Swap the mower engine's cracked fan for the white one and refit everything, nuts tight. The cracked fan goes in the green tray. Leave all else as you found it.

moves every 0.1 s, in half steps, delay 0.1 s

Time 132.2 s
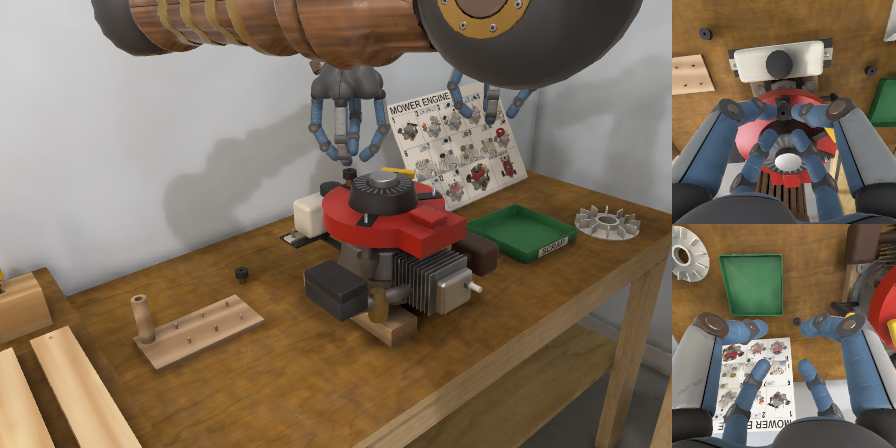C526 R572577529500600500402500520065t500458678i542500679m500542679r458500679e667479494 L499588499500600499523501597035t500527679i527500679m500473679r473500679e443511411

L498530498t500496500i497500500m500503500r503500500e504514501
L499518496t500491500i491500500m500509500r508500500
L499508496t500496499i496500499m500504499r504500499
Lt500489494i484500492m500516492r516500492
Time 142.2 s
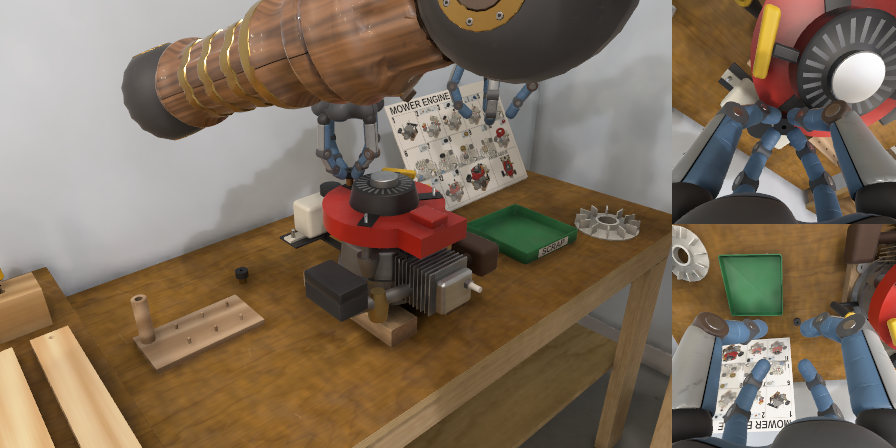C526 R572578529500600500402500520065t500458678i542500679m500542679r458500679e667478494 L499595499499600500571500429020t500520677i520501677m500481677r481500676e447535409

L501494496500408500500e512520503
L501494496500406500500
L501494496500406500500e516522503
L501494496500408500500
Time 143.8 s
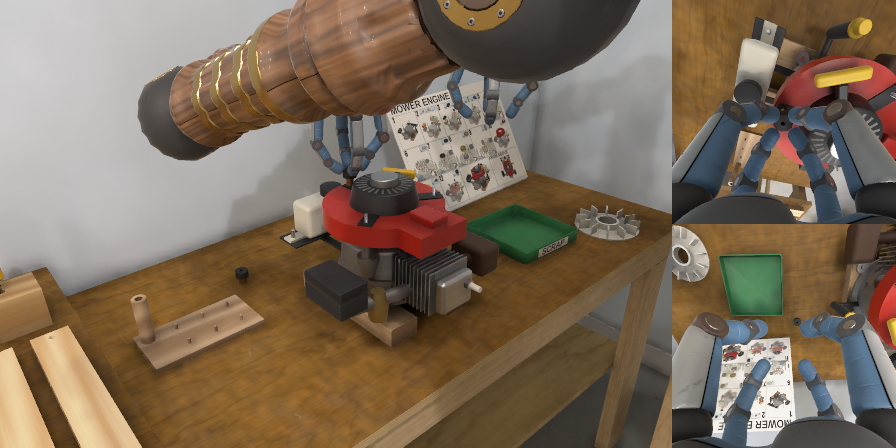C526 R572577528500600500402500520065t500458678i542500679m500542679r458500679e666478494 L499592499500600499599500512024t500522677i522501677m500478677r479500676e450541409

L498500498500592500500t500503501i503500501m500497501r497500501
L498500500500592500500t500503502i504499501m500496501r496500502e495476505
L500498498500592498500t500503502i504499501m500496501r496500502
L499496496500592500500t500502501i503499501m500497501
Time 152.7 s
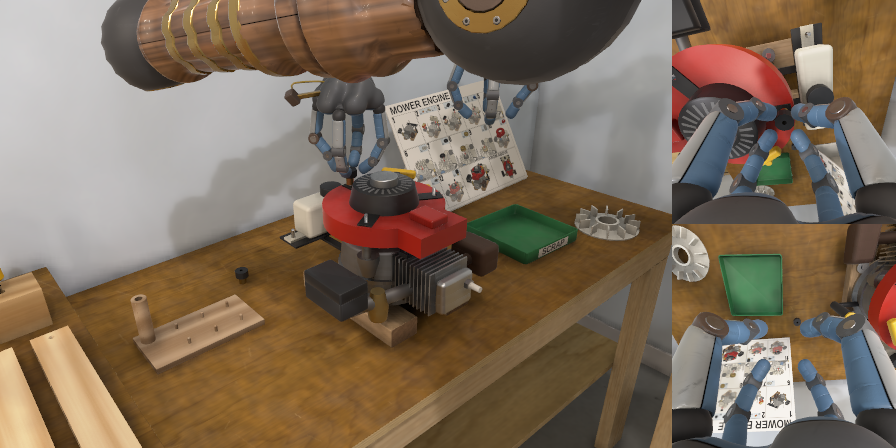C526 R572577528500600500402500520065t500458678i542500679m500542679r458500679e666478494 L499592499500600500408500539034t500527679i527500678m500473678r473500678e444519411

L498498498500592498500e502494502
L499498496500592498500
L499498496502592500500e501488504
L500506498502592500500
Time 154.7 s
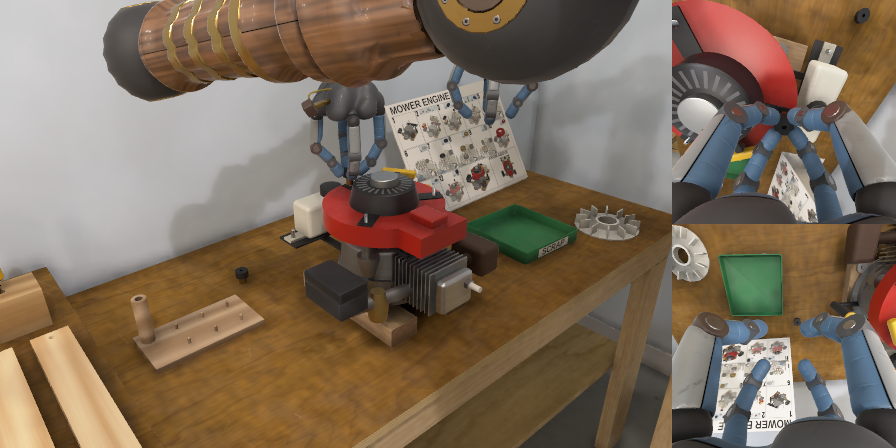C526 R572577529500600500402500520065t500458678i542500679m500542679r458500679e667478494 L499595499499600500402500479020t500520677i520499677m499480677r480501677e444523410

L501494496500406498500i469503479
L501494496500408500500
L501494496500408500500
L501494496500408500500e509516504
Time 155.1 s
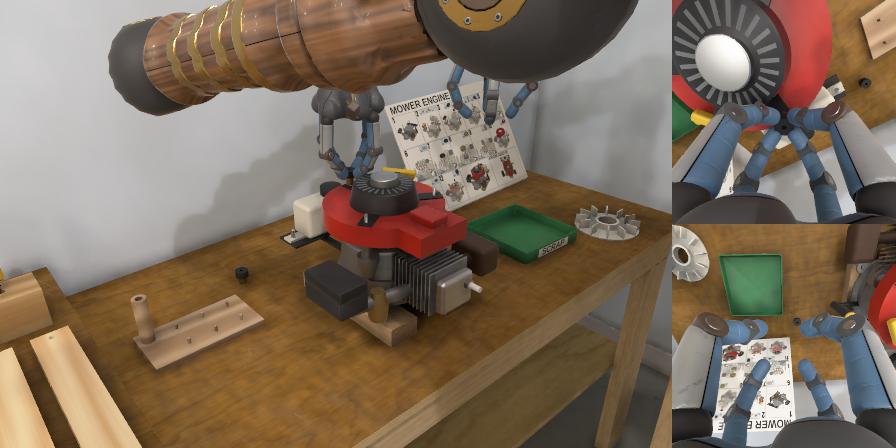C526 R572577529500600500402500520065t500458678i542500679m500542679r458500679e667478494 L499595499500600500441500419020t500520677i520499677m499480677r480501677e445527410

L501494496500408500500
L501494496500406500500i469504479m504532478e509516504
L501494496500406498500
L501494496500408498500e511518505
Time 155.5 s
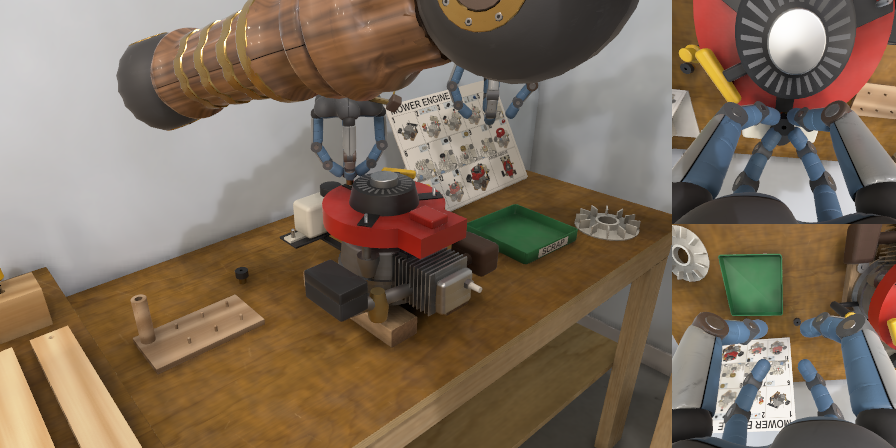C526 R572578529500600500402500520065t500458678i542500679m500542679r458500679e667478494 L499595499499600500509500400020t500520677i520499677m499480677r480501677e446531409

L501494496500408500500
L501494496500408500500
L501494496500408500500e513520505
L501494496500408500500
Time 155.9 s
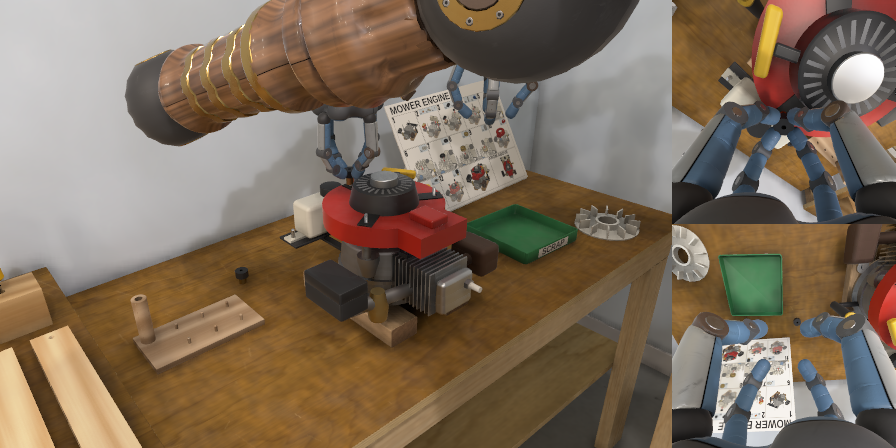C526 R572577529500600500402500520065t500458678i542500679m500542679r458500679e667478494 L499595499500600500572500430020t500520677i520500677m500480677r480501676e448537409

L501494496500408500500e514520503
L500494498500406500500
L500494498500406500500
L501494496502408500500e514522503
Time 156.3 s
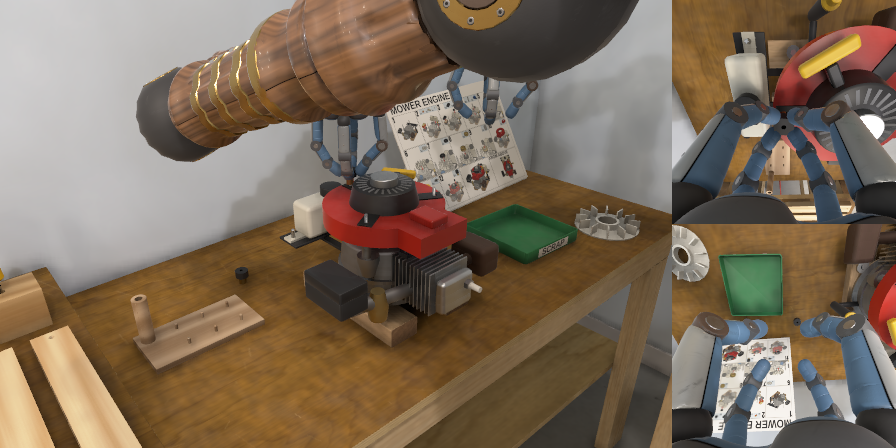C526 R572577529500600500402500520065t500458678i542500679m500542679r458500679e666478494 L499595499500600499600500495020t500520677i520500677m500480677r480501676e450542409

L501494496502414500500
L500494498500448500500
L500494498500482500500
hold
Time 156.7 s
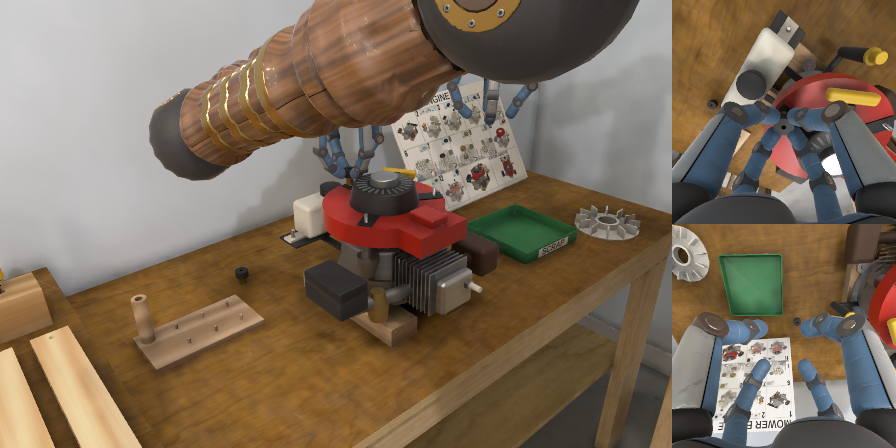C526 R572577529500600500402500520065t500458678i542500679m500542679r458500679e666478494 L499595499500600500586500551020t500520677i520500677m500480677r480500676e453547408

hold
L500492498500502500500t500483490i475503484m502525484r524498485
L500490498500510500500t500494497i491501496m501509496r508499496
L501486496500542500500t500501500i501500500m500499500r499500500e492476507
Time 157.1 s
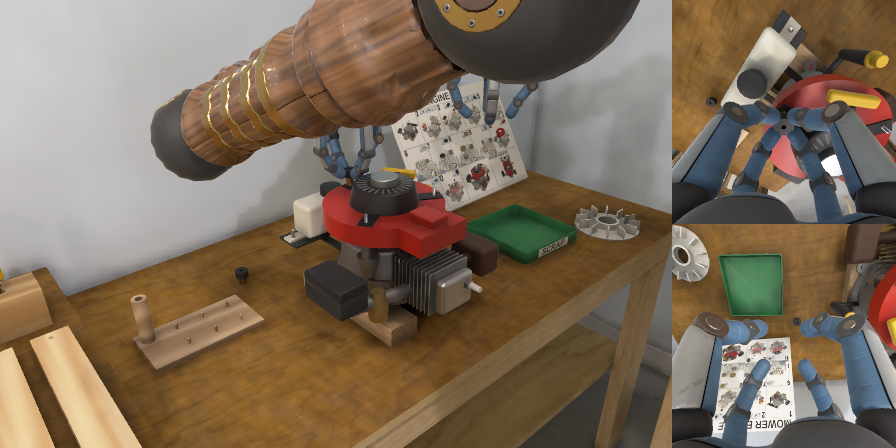C526 R572577528500600500402500520065t500458678i542500679m500542679r458500679e666478494 L499595499500600500586500552020t500520677i520500677m500480677r480501677e453547408

L501482496500576500500t500501500e486464507
L498482498500590500500t500502499i501501499m501499499r499500499e490466508
L498494498500592498500t500502500i502500500r498500500e491472504
L498500498500592498500t500503500m500497500
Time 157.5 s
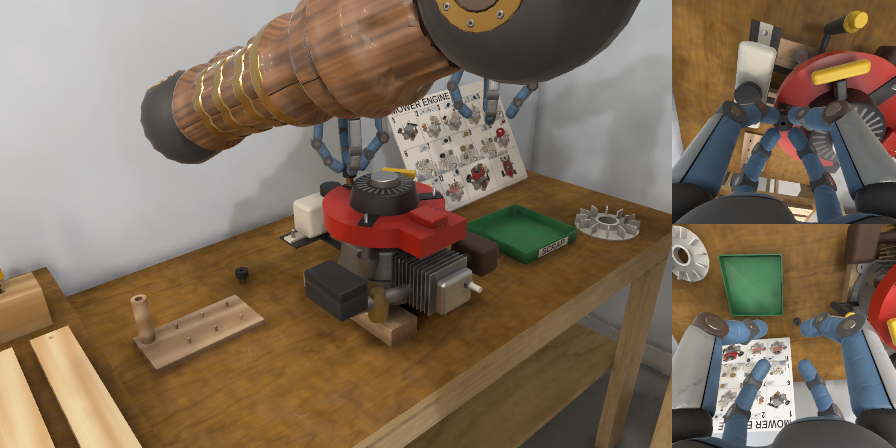C526 R572577528500600500402500520065t500458678i542500679m500542679r458500679e666478494 L499592499499600500600501505023t500521677i521500677m500479677r479501676e450541409

L497500497500594500500t500503501i503500501m500496501r496500501
L499498496500594500500t500503501i503500501r496499501e492474507
L499498496500592500500t500503501i503500501m500497501r496499501
L499498496500592500500t500502501m500498501r498500501
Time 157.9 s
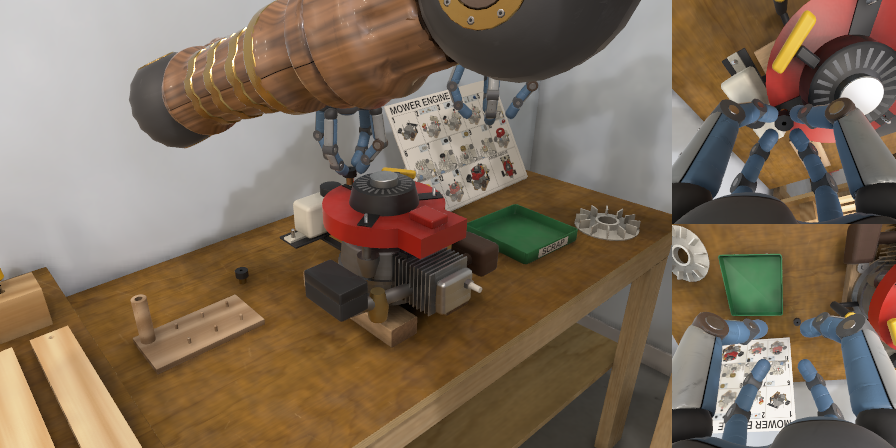C526 R572578529500600500402500520065t500458678i542500679m500542679r458500679e666478494 L499592499500600500578500438030t500525678i525500678m500475678r475500677e448536409

L501498496500592500500i502500501e497478505
L500498498500592500500r499500501
L498498498500592500500e497478505
L498498498500592500500
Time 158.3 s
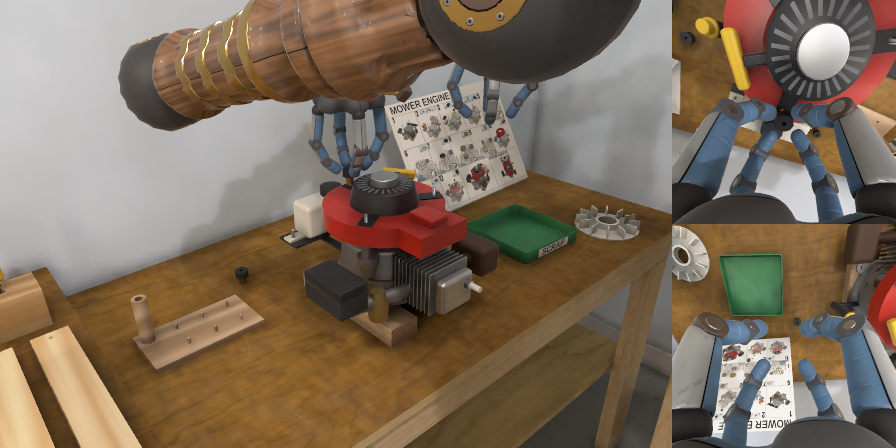C526 R572577528500600500402500520065t500458678i542500679m500542679r458500679e666478494 L499592499499600500519500402034t500527679i527500679m500473678r473500678e446531410

L498496498500592500500
L501498496500592500500e499478506
L499498496500592500500
L499498496500592500500
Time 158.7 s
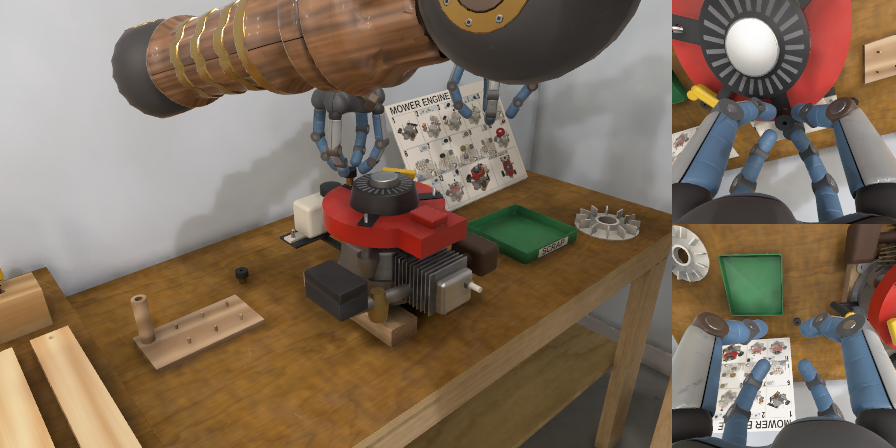C526 R572577529500600500402500520065t500458678i542500679m500542679r458500679e666478494 L499592499499600500450500414034t500527679i527500679m500473678r473500679e445527410

L498498498500592500500e501488504
L498498498500592500500
L499498496500592500500e501484506
L501498496500592500500
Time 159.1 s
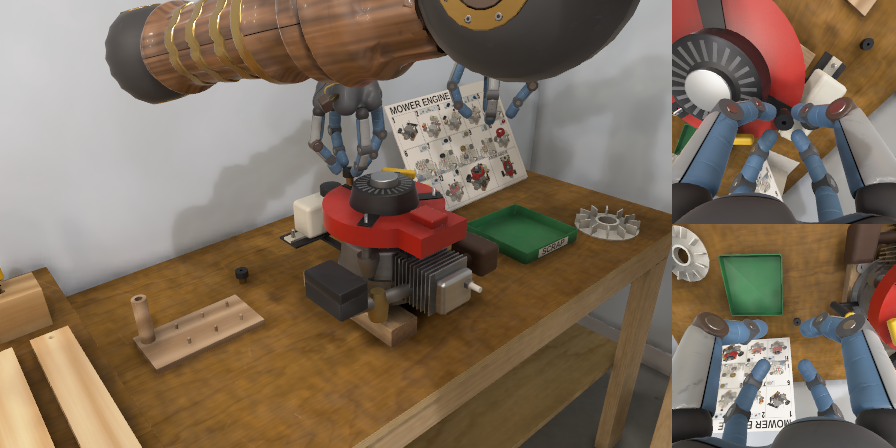C526 R572577528500600500402500520065t500458678i542500679m500542679r458500679e666478494 L499592499500600500405500468034t500527679i527500679m500473678r473500679e444523410

L500498498500592500500
L498498498500592500500e501484504
L498498498500592500500
L498496498500592500500
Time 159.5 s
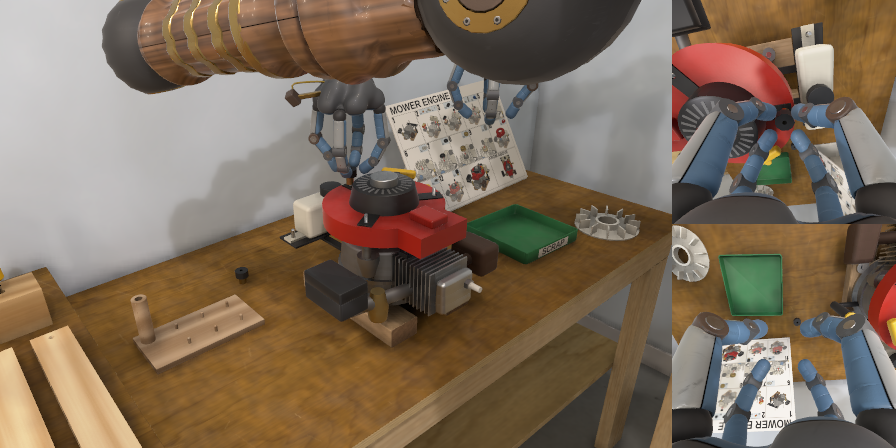C526 R572577528500600500402500520065t500458678i542500679m500542679r458500679e666478494 L499592499500600500407500538034t500527679i527500679m500473678r473500679e444520410

L501500496500594500500e503492505
L499498496500594500500
L499498496500592500500
L498504498500592498500e502494502
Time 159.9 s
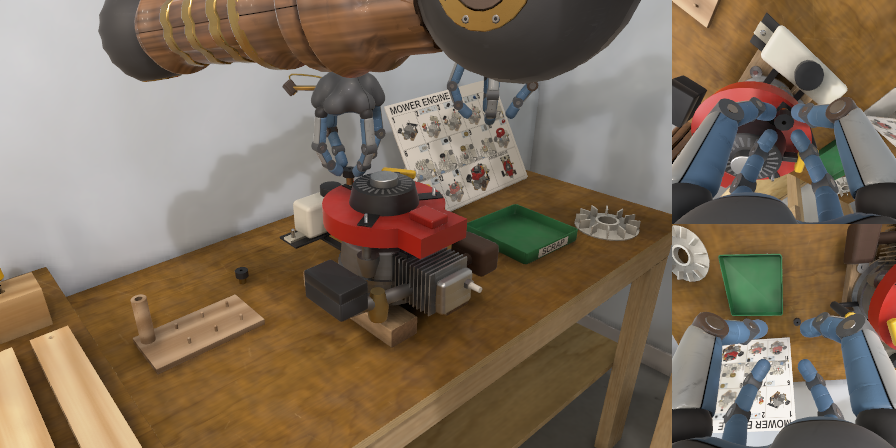C526 R572577528500600500402500520065t500458678i542500679m500542679r458500679e666478494 L499592499500600500456500590034t500527679i527500679m500473678r473500679e443517411

L498512498500586498500t500498500i497500500m500502500r503500500
L498508498502550500500t500492500i492500500m500508500r508500500
L501502496502508500500t500495500i496500500m500503500r504500500
L499498496500460500500t500493497i489500495m500511495r511500495
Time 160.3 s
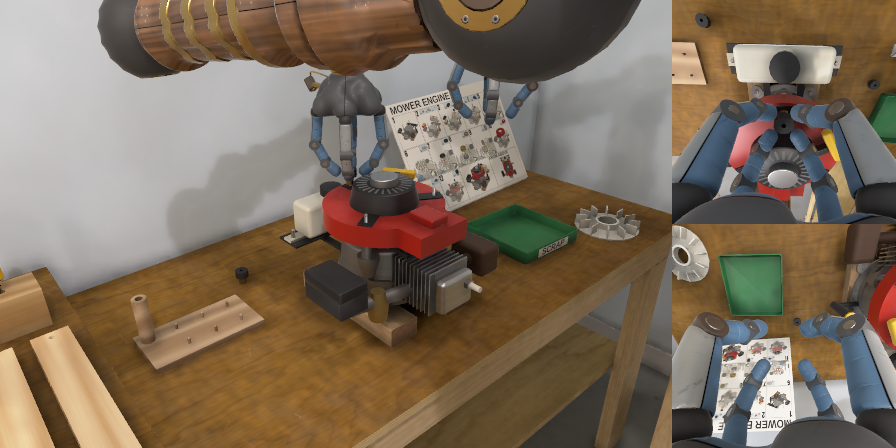C526 R572577528500600500402500520065t500458678i542500679m500542679r458500679e666478494 L499594499500600500512500599029t500524679i525500679m500475679r475500679e443517411

L499498496500424500500t500487492i479500487m500520488r520500488e503506503
L498498498500410500500t500481488i472500482m500526484r526500483
L498496498500406500500t500480487i470499480m499527482r527501482
L499496496500406500500t500479486i468498478m498530480r530502480e504510501
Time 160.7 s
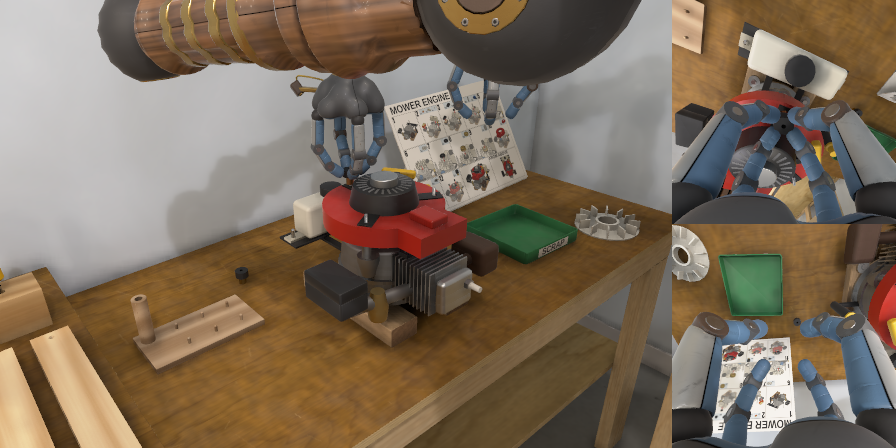C526 R572578529500600500402500520065t500458678i542500679m500542679r458500679e666478494 L499595499500600500465500594021t500520678i521501678m501480677r481499677e443518411

L499494496500406500500t500478486i466498477m498531479r531503479
L499494496500408500500
L501494496500408500500i467498477e507516504
L501494496500408500500
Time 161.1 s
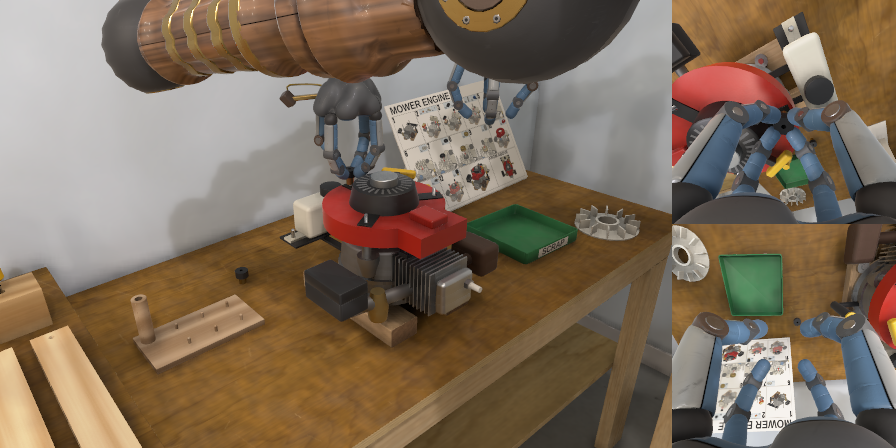C526 R572578529500600500402500520065t500458678i542500679m500542679r458500679e666478494 L499595499500600500412500547020t500520677i520501677m501481676r481499677e444521410

L501494496500408500500e507514504
L501494496500406500500
L501494496500406500500e506514501
L501494496500408500500
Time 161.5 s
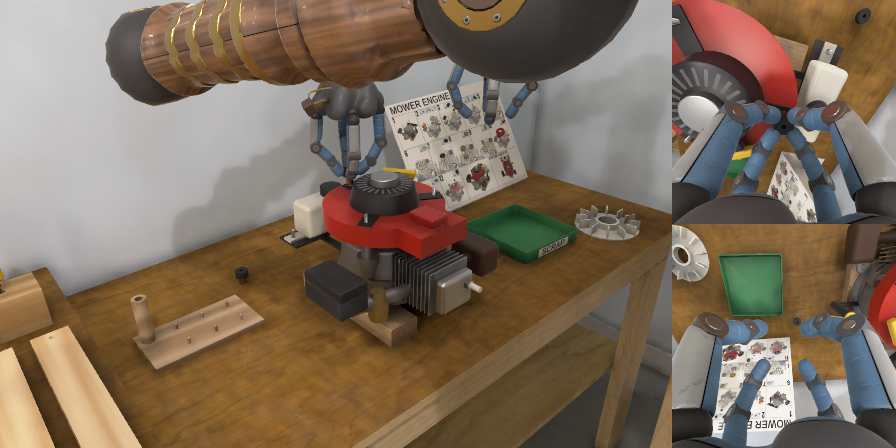C526 R572577529500600500402500520065t500458678i542500679m500542679r458500679e666478494 L499595499500600500403500477020t500520677i520501677m501481676r481499677e444525410

L501494494500408500500i467497477r531504479e507512504
L501494494500408500500
L501494496500408500500
L501494496500408500500e509516504
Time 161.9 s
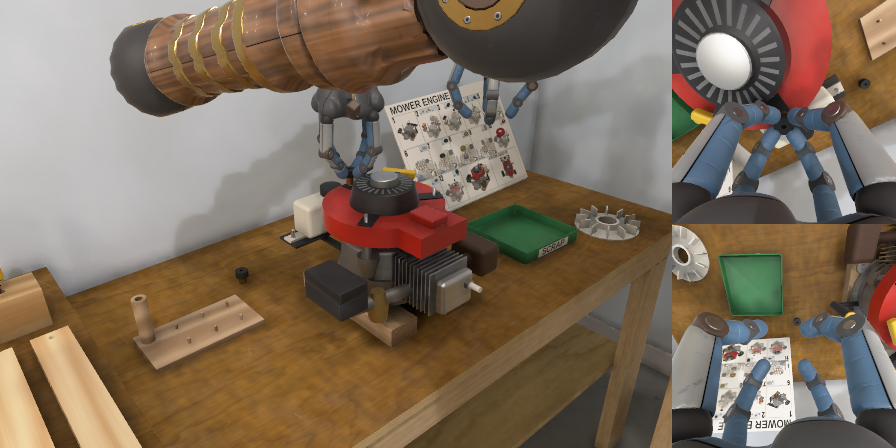C526 R572577529500600500402500520065t500458678i542500679m500542679r458500679e666478494 L499595499500600500441500419020t500520677i520501677m501481677r481499677e445528410

L501494496500408500500
L501494496500408500500e510520502
L501494496500406500500
L503494497500406500500e511518505
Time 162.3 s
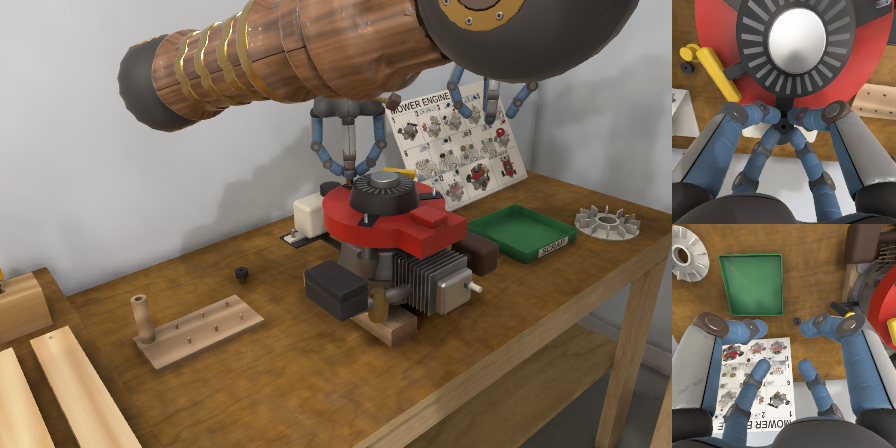C526 R572577528500600500402500520065t500458678i542500679m500542679r458500679e667478494 L499594499500600500509500400020t500520677i520501677m501481677r481499677e446532409

L503494497500408500500
L503494497500408500500t500478485i467497477m498530479r531505479e512518503
L503494497502408500500
L503494497502408500500
